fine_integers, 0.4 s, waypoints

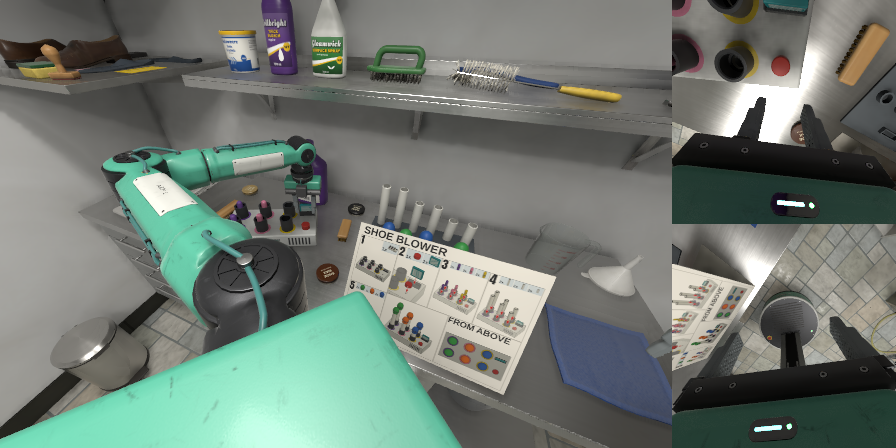R 499 -39 358, 0 0 -100, 0 -100 0, 110. L 271 715 171, -1 1 -100, 89 -46 -1, 44. Base. Head 65 40. Camera 89 80 659, 32 69 -65, 91 -42 0
49922,-3859,35799,31392,0,-28,11000,27061,71472,17121,-26748,-16203,50,4436,0,0,0,11325,7027

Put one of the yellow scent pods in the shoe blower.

49955,-3856,35777,31405,-2,-16,11000,39808,63186,14183,-27300,-15412,46,4436,0,0,2,11323,7026
